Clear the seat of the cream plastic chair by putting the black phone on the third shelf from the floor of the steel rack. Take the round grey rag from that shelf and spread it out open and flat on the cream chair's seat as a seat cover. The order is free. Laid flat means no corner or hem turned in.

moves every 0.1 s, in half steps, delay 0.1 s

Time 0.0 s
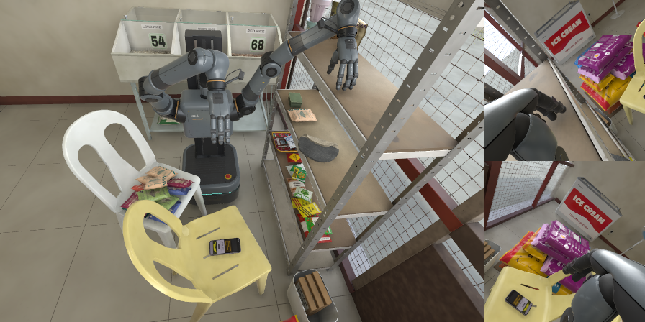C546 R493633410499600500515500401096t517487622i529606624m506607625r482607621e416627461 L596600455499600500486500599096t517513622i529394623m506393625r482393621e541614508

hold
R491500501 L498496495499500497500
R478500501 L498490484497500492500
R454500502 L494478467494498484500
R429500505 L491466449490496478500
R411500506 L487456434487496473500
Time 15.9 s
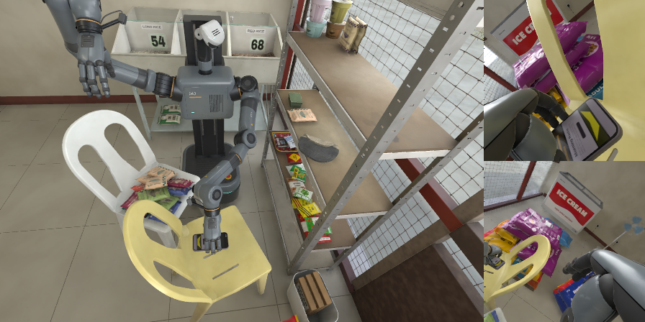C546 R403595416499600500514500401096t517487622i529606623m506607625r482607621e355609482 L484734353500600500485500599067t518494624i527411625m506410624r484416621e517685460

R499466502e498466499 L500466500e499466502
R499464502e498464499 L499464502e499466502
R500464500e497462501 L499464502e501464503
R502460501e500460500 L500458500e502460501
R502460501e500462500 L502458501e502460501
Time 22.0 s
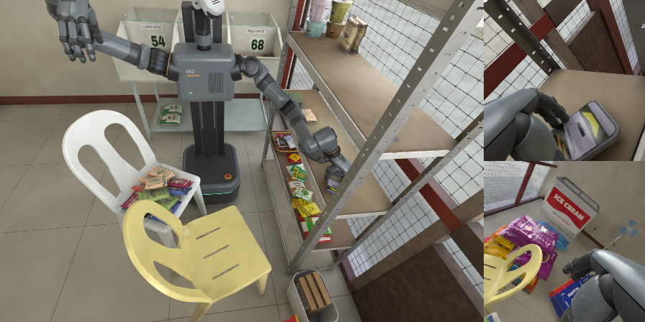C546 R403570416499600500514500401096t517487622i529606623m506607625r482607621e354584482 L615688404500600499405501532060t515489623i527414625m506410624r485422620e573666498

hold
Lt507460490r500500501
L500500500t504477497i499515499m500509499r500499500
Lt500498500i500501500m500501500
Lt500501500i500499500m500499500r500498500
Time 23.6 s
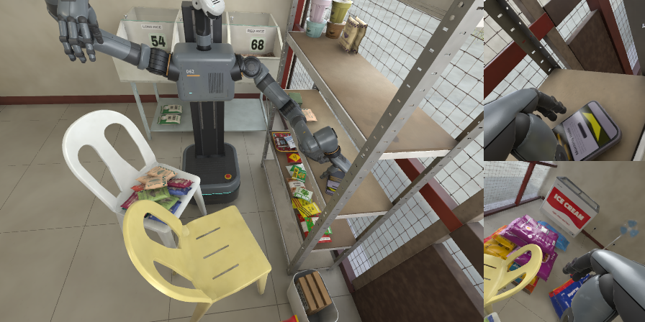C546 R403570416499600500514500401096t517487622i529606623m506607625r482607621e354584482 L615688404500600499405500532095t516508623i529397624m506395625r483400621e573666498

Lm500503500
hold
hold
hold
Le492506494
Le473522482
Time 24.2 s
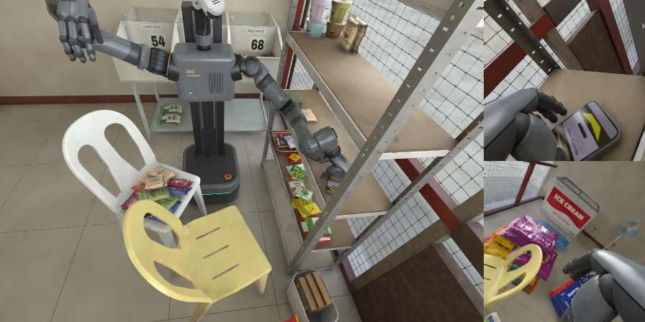C546 R403570416499600500514500401096t517487622i529606623m506607625r482607621e354584482 L615688404500600499405500532091t517507623i529399625m506399625r483399621e573667497

L498500499e459532474
Le452532469
Le450528468
L500498500e449524466
L500500500e461516473
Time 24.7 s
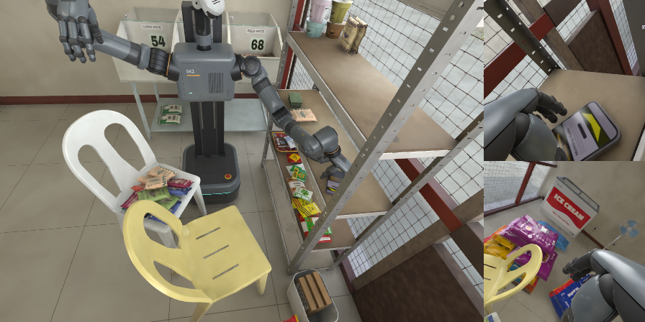C546 R403570416499600500514500401096t517487622i529606623m506607625r482607621e354584482 L615688404500600499405500533091t517507623i529399625m506399625r483399621e560675490

Le481506488
hold
hold
L499492502
L498482506i500501500m500501500
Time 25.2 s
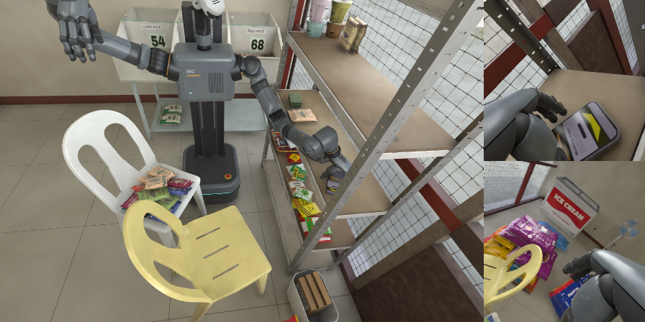C546 R403570416499600500514500401096t517487622i529606623m506607625r482607621e354584482 L615688404500600499405500532091t517507623i529399625m506399625r483399621e558676488

L491474520
L485472541t500499500i500501500m500502500r500502500
L474480567502502501500i500501500
L465490587502504501500t500498500i500502500m500502500r500502500
L461496597t500494501i500503501m500501500
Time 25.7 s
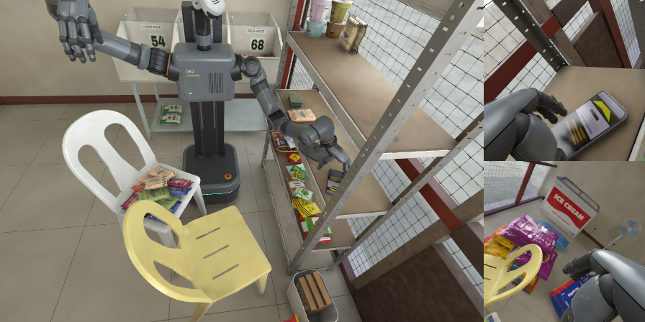C546 R403570416499600500514500401096t517487622i529606623m506607625r482607621e354584482 L608682420500600499406501534087t517505623i528402625m506401625r483401621e557682496

L458498600502502501500t500498500i500502500m500502500r500502500
L458498600502502501500t500495501i500503500
L460498600502504501500t500490501i500506500m500503500r500502500
L460498600t500498500i500501500m500501500e480528574
L460500596t500493500i500503500m500503500r500502500e478522573
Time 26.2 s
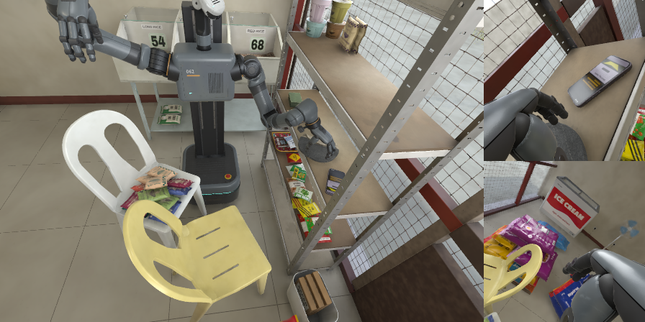C546 R403570416499600500514500401096t517487622i529606623m506607625r482607621e354584482 L598681444501600499407501536075t517497625i528407625m506404625r483403621e551692516

L466506581503502503500t500505499i500498500m500501500
L475514559
L486518533502502501500
L495516513
hold
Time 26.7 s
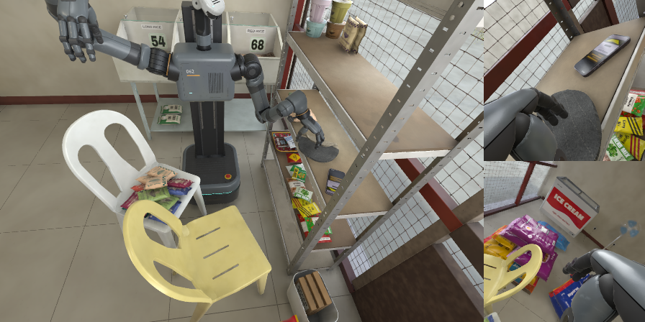C546 R403570416499600500514500401096t517487622i529606623m506607625r482607621e354584482 L593684458500600500407500537079t517501624i528405625m506405625r483405621e545695528

hold
L500500500
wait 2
L501504503
L503508503
L501512503
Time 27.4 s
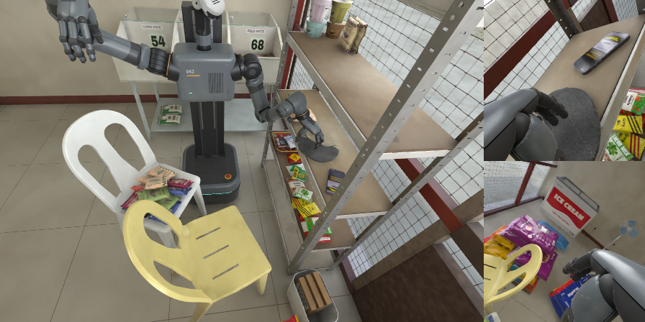C546 R403570416499600500514500401096t517487622i529606623m506607625r482607621e354584482 L593685458500600500407500537079t517501624i528405625m506405625r483405621e544696529

L499512502
L500510500
L500510500
L500512500
L500512500
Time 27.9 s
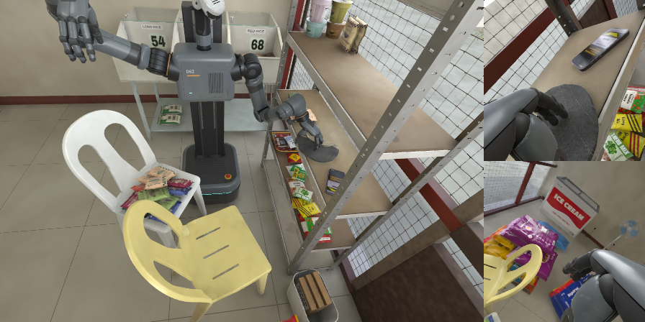C546 R403570416499600500514500401096t517487622i529606623m506607625r482607621e354584482 L593688458500600500407500537079t517501624i528405625m506405625r483405621e543696531

L500510500
L500512500
L500500500
hold
hold
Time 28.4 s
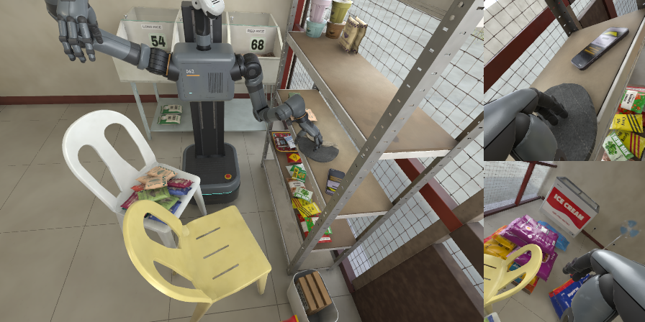C546 R403570416499600500514500401096t517487622i529606623m506607625r482607621e354584482 L593689458501600500407501537080t517501624i528405625m506405625r483405621e542696532

Li500500499
hold
hold
L512500498
L522500499
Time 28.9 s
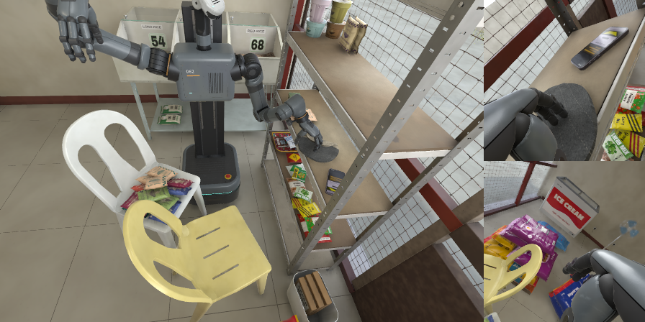C546 R403570416499600500514500401096t517487622i529606623m506607625r482607621e354584482 L594689458500600500407500537080t517501624i528405624m506405625r483405621e543696531

L534502497499500502500
L540502497i500500501
L536504496498500499500
L529504497500500496500
L520504498498500495500
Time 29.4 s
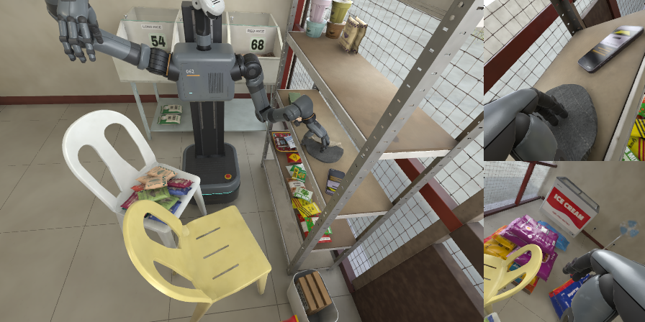C546 R403570416499600500514500401096t517487622i529606623m506607625r482607621e354584482 L602689457501600499407501538079t517501624i528405625m506406624r483405621e546695530

L515506500
L509504499499500497500m500498500
hold
L500504500
hold
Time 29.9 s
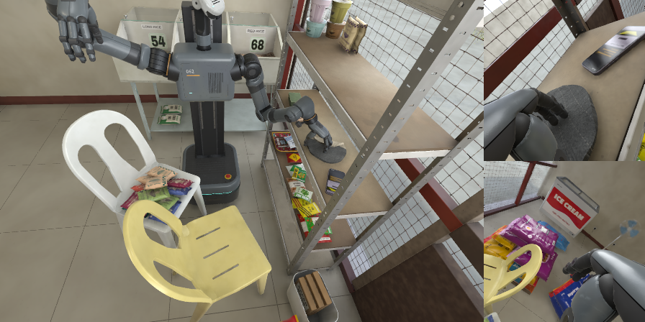C546 R403570416499600500514500401096t517487622i529606623m506607625r482607621e354584482 L605689457504600498407504538080t517501624i528405625m506405624r483405621e546695531

Lt500497500i500501500m500502500r500504500
Lt500495500i500504500m500505500r501506500
L500504500t500495500r501506500
Lt500495500i500504500m500505500r501506500
Lt500495500i500504500m500505500r501506500
Lt500495500i500505500m500505500r501506500
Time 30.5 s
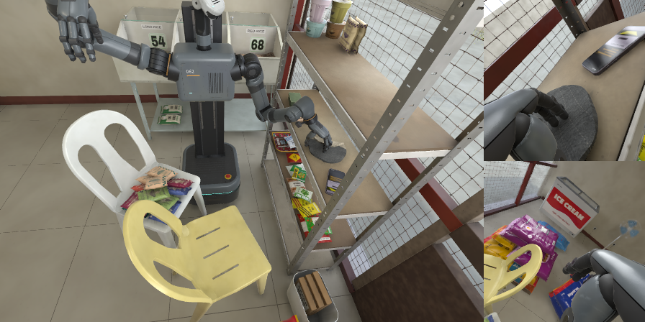C546 R403570416499600500514500401096t517487622i529606623m506607625r482607621e354584482 L605689457504600498407504538069t517494624i528409625m506409624r484414621e546695531

L498506499t500496500i500505500m500505501r500505500
Lt500496500i500505500m500505501r500505500
Lt500496500i500505500m500505500r500505500
Lt500496500i499505500m500505500r500505500
Lt500496500i499505500m500505500r500505500
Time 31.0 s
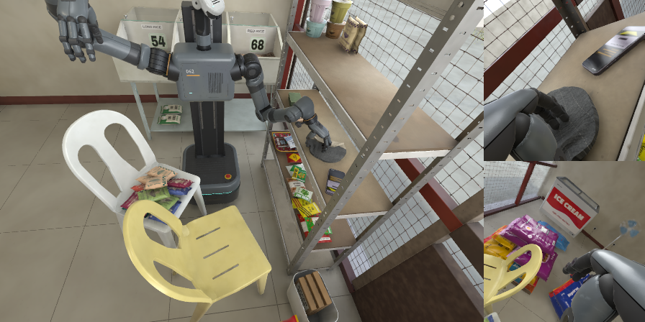C546 R403570416499600500514500401096t517487622i529606623m506607625r482607621e354584482 L605689457504600498407505537057t517489624i527415625m506415624r485423621e546695531

L499504502t500496500i499505500m500505500r500505500
Lt500496500i500505500m500505500r500504500
Lt500496500i500505500m500505500r500504500
Lt500496500i500505500m500505500r500504500
L498506499t500496500i500505500m500505500r500504500
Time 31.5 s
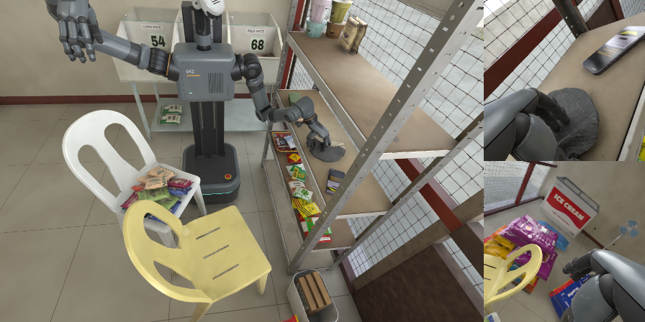C546 R403570416499600500514500401096t517487622i529606623m506607625r482607621e354584482 L605689457504600498407505538047t517484624i527420625m506420624r485429621e546695531

Lt500496500i500505500m500505500r500504500
L498504499t500496500i500505500m500505500r500504500
Lt500496500i500505500r500504500
Lt500496500i500505500m500504500r500504500
Lt500496500i500505500m500504500r500504500
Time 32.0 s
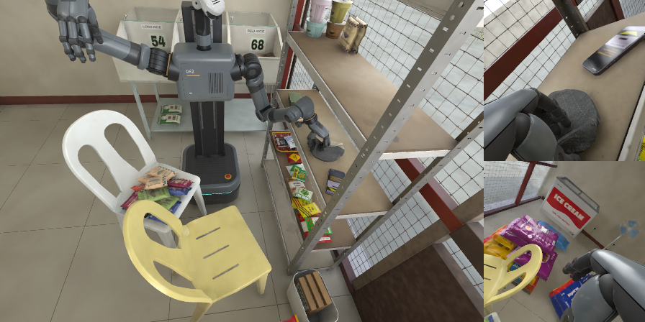C546 R403570416499600500514500401096t517487622i529606623m506607625r482607621e354584482 L605689457504600498407505537036t517478624i526425625m506425624r486435621e546695531

Lt500496500i500505500m500504500r500504500
Lt500496500i500505500m500504501r500504500
Lt500495500i499505500m500504501r500504500
Li499506500m500505500r500504500
Lt500495500i499506500m500506500r500504500
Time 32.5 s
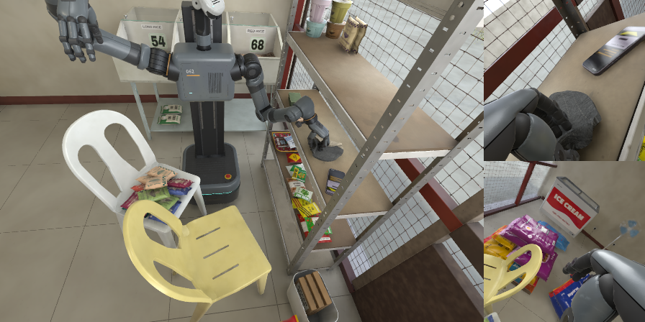C546 R403570416499600500514500401096t517487622i529606623m506607625r482607621e354584482 L605689457504600498407505537025t517473624i526431625m506430625r486441621e546695531

Lt500495500i499506500m500506500r500504500
Lt500494500i499507500m500505500r500504500
Lt500494499i499508499m500506499r500504500
Lt500492499i499509499m500506499r500505500
L498506499t500497499i500504499m500506500r500505500
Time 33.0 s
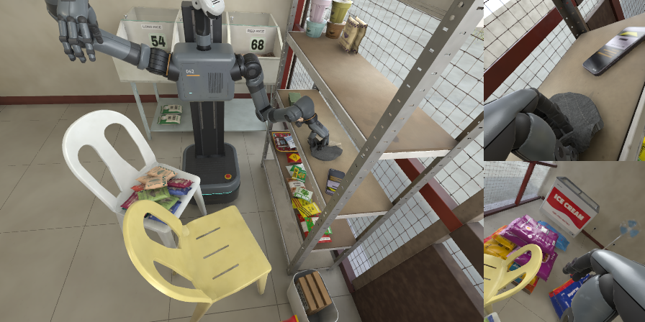C546 R403570416499600500514500401096t517487622i529606623m506607625r482607621e354584482 L605689457504600498407505537017t517470624i525437626m506436625r487447621e546695531

Lt500496499i500504499m500501500r500498500
L498506499t502479494i499513496m500506498
Lt504464485i498521492m500510495
Lt506456477i498527488m500514494
L500504500t506458477
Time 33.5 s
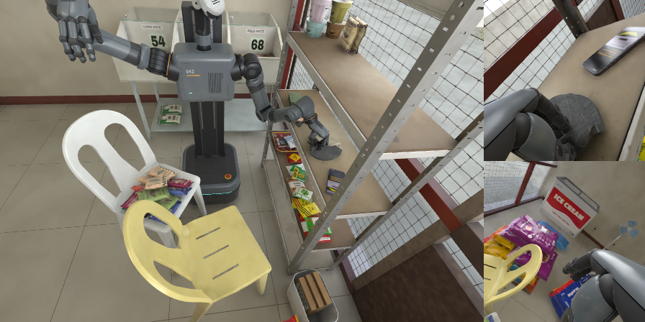C546 R403570416499600500514500401096t517487622i529606623m506607625r482607621e354584482 L605689457504600498407504537009t516464623i525439625m506437625r487446621e546695530

hold
Lm500514494
Li498527488r500501500
L500500500500500500500t507459477
L498494499
L492488499501500503500m500515494
L484474497501502503500i498527487
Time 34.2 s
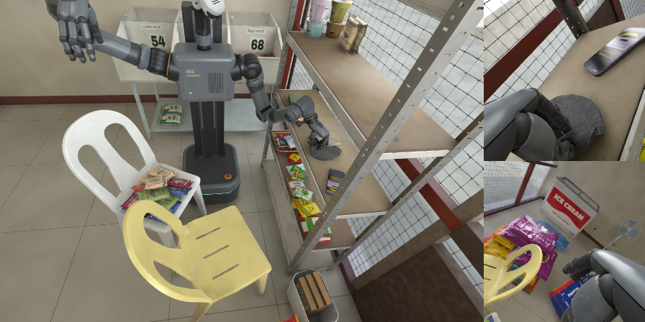C546 R403570416499600500514500401096t517487622i529606623m506607625r482607621e354584482 L604687457503600499407504537009t516464623i525440625m506437625r487446621e547695529

L473464493
L449468481501504503500r500501500
L427476472501508503500
L411486465502510505500
L402494461502512505500
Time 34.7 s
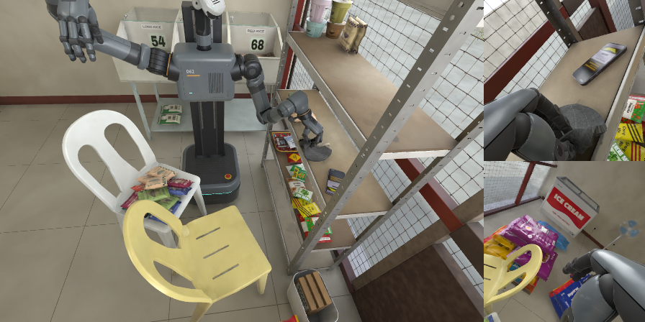C546 R403570416499600500514500401096t517487622i529606623m506607625r482607621e354584482 L589681451501600499409501542009t517464623i525440625m506438625r487447621e546695523

L402498454501514503500e486504472
L404502451501516503500i498527487e487502473
L405504447501520503500
L405508447501522503500
L406508445499522502500
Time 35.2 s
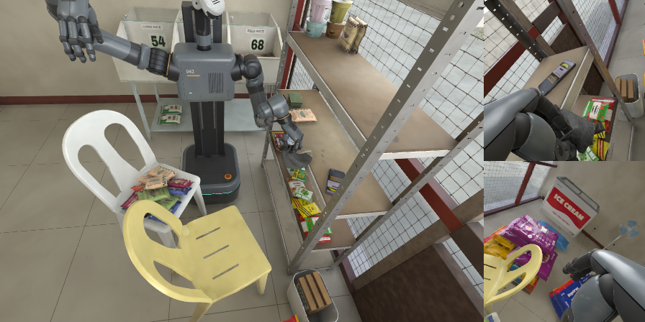C546 R403570416499600500514500401096t517487622i529606623m506607625r482607621e354584482 L563681438500600500417500556009t518464624i525440625m506439625r487447621e541696515

L406510445499522502500t505458476i498528487
L405514451499520502500
L404518460499518502500
L402524470499518502500e477502488
L399528477500516500500e477502493
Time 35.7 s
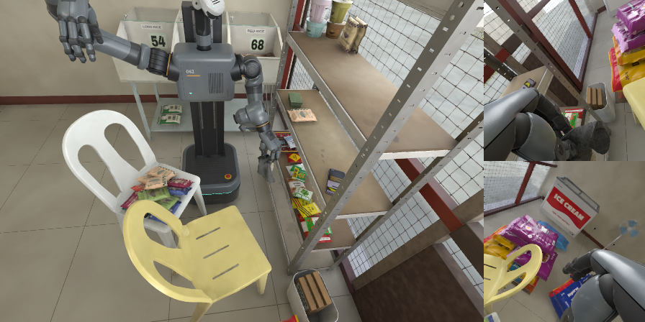C546 R403570416499600500514500401096t517487622i529606623m506607625r482607621e354584482 L537686425500600500428500569008t519464624i525439625m506439625r487447621e534696508

L397532481500514500500e472504495
L397532481499514502500e468504493
L398532479499514502500e467502490
L398532479499514502500m500513494e468500489
L399532481499514502500
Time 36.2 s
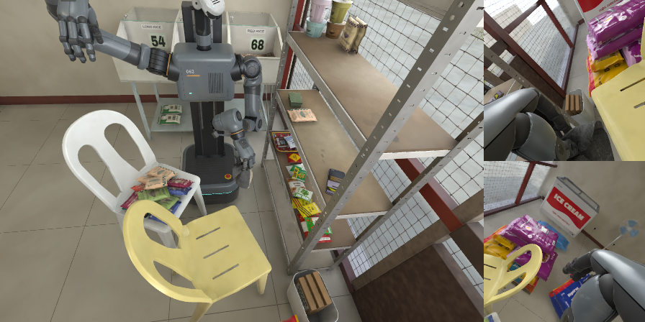C546 R403570416499600500514500401096t517487622i529606623m506607625r482607621e354584482 L509694420500600500437500578008t520464624i525439626m506440624r487447621e526696505

L399532481499514502500
L397532481502514501500t504458476
L397532481500516500500
L402530480499514502500m500513494
L409528484499512502500r500501500e480488470
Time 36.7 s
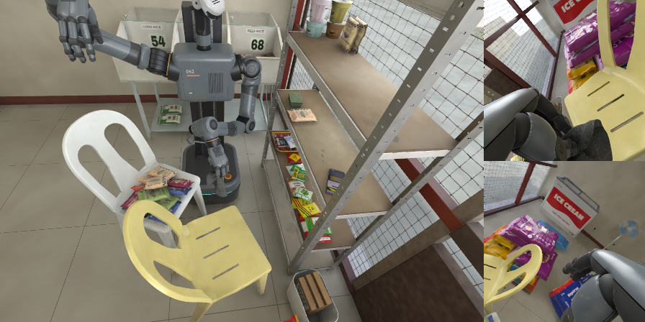C546 R403570416499600500514500401096t517487622i529606623m506607625r482607621e354584482 L482703414500600500447500585007t521464624i525439626m506440624r487447621e516695501

L429522488499510502500e500486465
L458514491500508500500e503490477
L482506497
L496502500
L500500500
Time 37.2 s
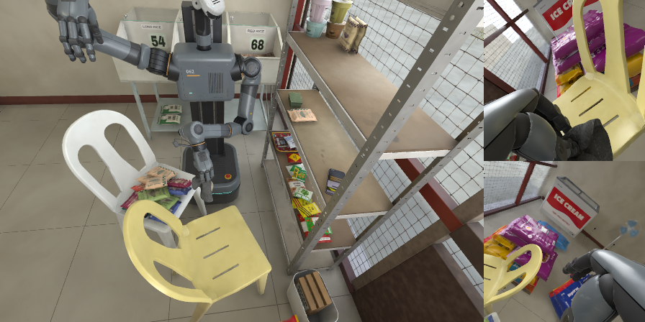C546 R403570416499600500514500401096t517487622i529606623m506607625r482607621e354584482 L470707412500600500452500587007t521464624i525439626m506441624r487448621e515693496

hold
hold
hold
hold
hold
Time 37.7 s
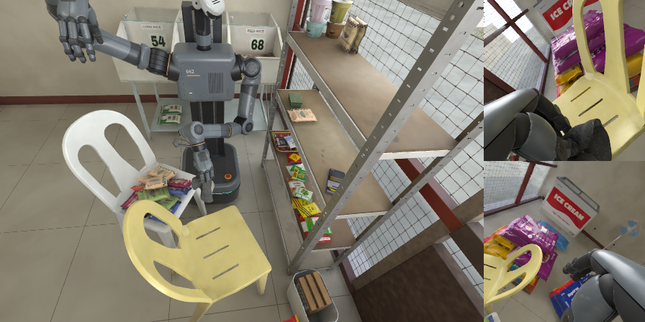C546 R403570416499600500514500401096t517487622i529606623m506607625r482607621e354584482 L471707412500600500452500587007t521464624i525439626m506441624r487448621e515693496

hold
hold
hold
hold
hold
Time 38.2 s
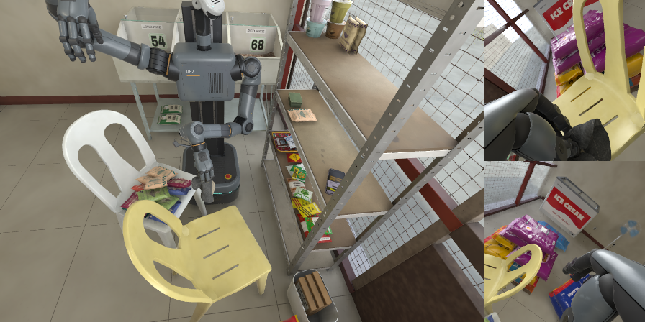C546 R403570416499600500514500401096t517487622i529606623m506607625r482607621e354584482 L471707412500600500451500587007t521464624i525439626m506441624r487448621e515693496

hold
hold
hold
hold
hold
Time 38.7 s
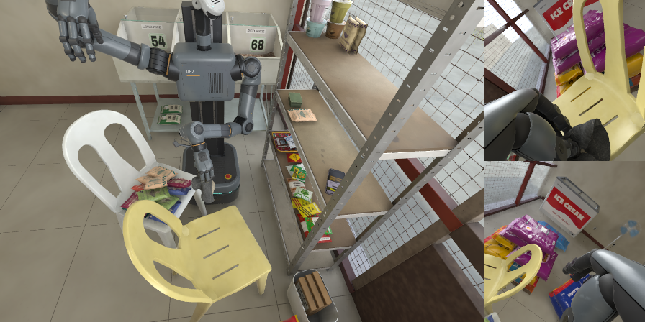C546 R403570416499600500514500401096t517487622i529606623m506607625r482607621e354584482 L471707412500600500451500587007t521464624i525439626m506441624r487448621e515693496

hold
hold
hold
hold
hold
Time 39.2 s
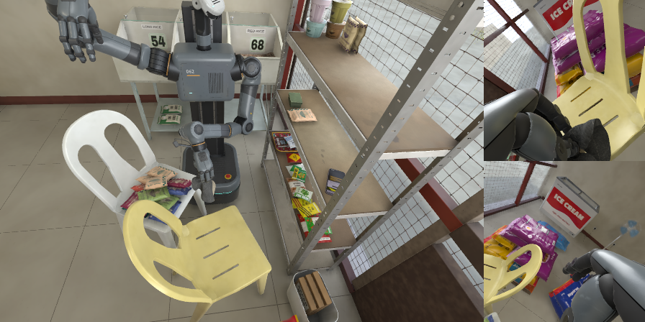C546 R403570416499600500514500401096t517487622i529606623m506607625r482607621e354584482 L471707412500600500451500587007t521464624i525439626m506441624r487448621e515693496

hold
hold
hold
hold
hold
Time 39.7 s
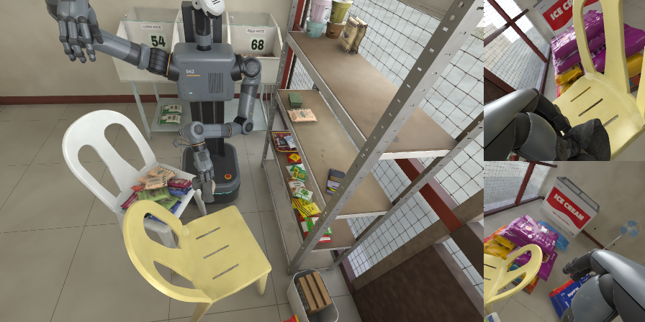C546 R403570416499600500514500401096t517487622i529606623m506607625r482607621e354584482 L471707412500600500451500587007t521464624i525439626m506441624r487448621e515693496

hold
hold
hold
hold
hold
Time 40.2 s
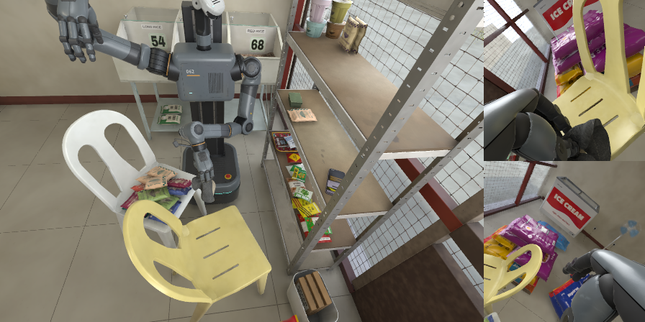C546 R403570416499600500514500401096t517487622i529606623m506607625r482607621e354584482 L471707412500600500451500587007t521464624i525439626m506441624r487448621e515693496

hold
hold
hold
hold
R500506500e500506500 L500506500e502506501
